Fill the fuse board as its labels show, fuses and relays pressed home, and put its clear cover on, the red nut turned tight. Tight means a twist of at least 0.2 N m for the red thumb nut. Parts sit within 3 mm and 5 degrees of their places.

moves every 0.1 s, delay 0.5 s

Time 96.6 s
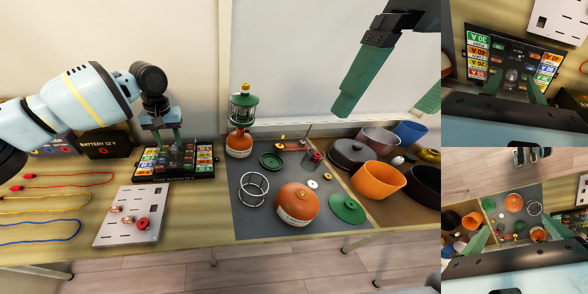C542 R552524292500600500400500491110e616486251 L456584343500600501401500490050e406538286

L492511448499493500500
L492510449499493500500
L493511453499494500500
L494512460499495500500e485503484
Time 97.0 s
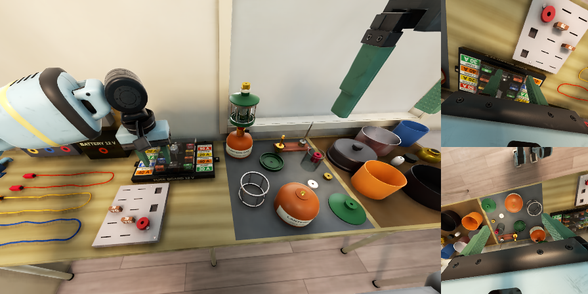C542 R552524292500600500400500491110e616486251 L452585321500600501402500480050e391537278

L496516472499496500500
L498519484
L500521492
L500519497
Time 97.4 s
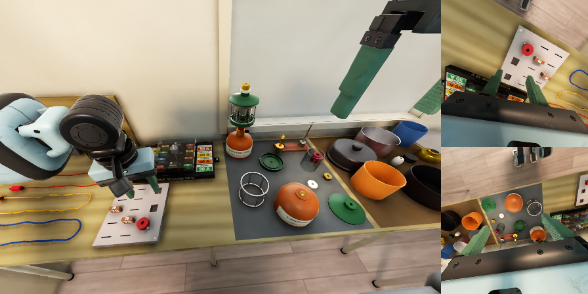C542 R552524292500600500400500491110e616486251 L449589299500600501404500471050e380540269

L500513500
L500506500
L500503500
hold
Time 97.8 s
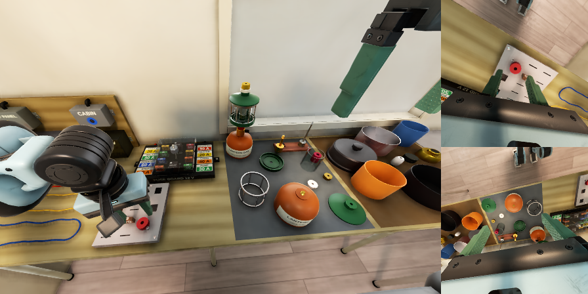C542 R552524292500600500400500491110e616486251 L448596288500600500406500466050e375542264

hold
L500501501
L500506501
L499511500
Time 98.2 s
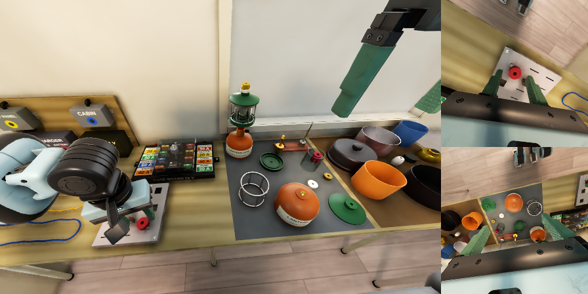C542 R552524292500600500400500491110e616486251 L448601288500600500406500466050e375545264

L499513500
L500513499
L500510500
L500505500
L500502500
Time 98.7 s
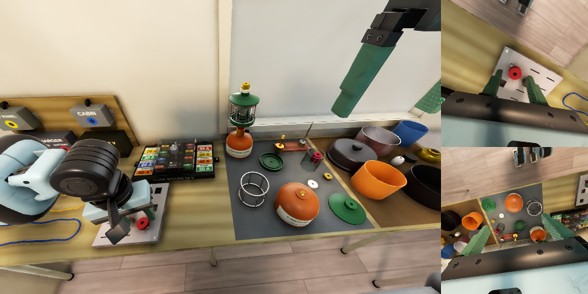C542 R552524292500600500400500491110e616486251 L447602288500600500406500466050e375546263

hold
L500500500500500500460
L500500500500500500460
L500500500500500500460
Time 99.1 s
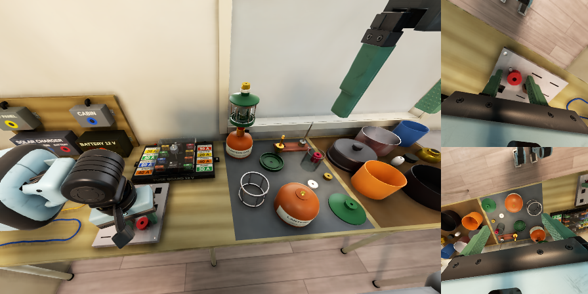C542 R552524292500600500400500491110e616486251 L447607288500600500406500467050e375549263

L500500500500500500471
hold
hold
hold
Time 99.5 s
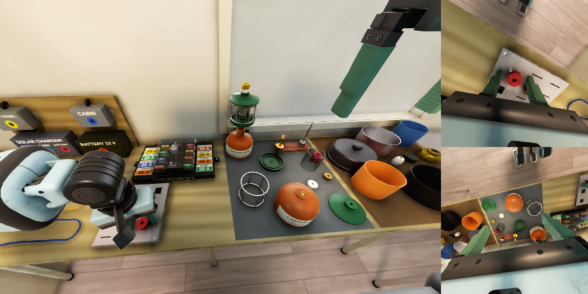C542 R552524292500600500400500491110e616486251 L447608288500600500406500467043e375549263

hold
L500489500
L500477501e499487500
L501464505e500479502
L502457513500499500500e505477506
L505464528500494500500e511481512
L506476543500488500500
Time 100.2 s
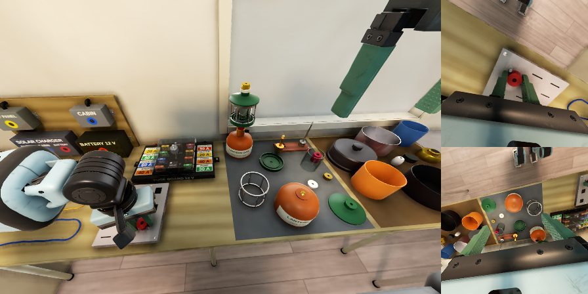C542 R552524292500600500400500491110e616486251 L447608288500600500406500467028e375549263

L508485552500486500500
L508488555500486500500
L508489555500486500500
L509490555501486500500
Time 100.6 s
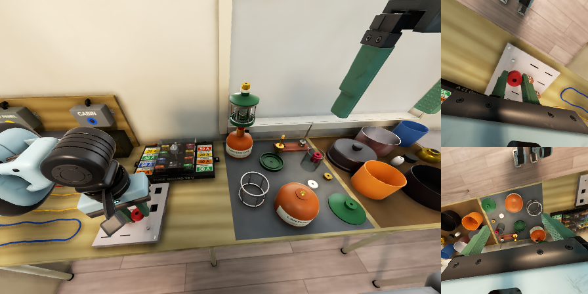C542 R552524292500600500400500491110e616486251 L448594290500600500406500466028e375542264

L509492555501486500500e534493523
L508496555501487500500e535493521
L507499550501487500500
L506503543501487500500
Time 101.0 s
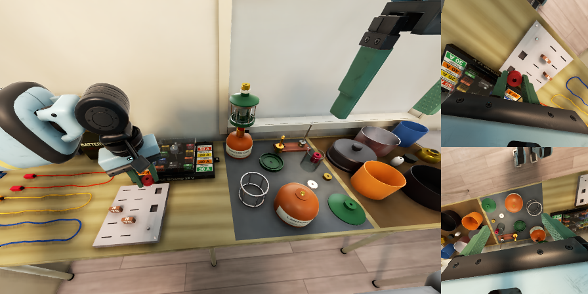C542 R552525292500600500400500491110e616486251 L451586311500600499414500449028e384538273

L504510529501492500500
L502515515
L501513506
L500508502
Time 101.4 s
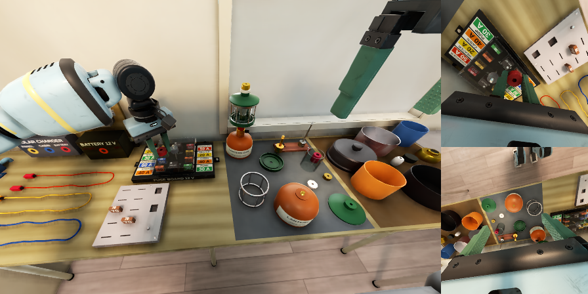C542 R552524292500600500400500491110e616486251 L454582335500600499426500432028e399536283

L500504500
L500502500
hold
hold
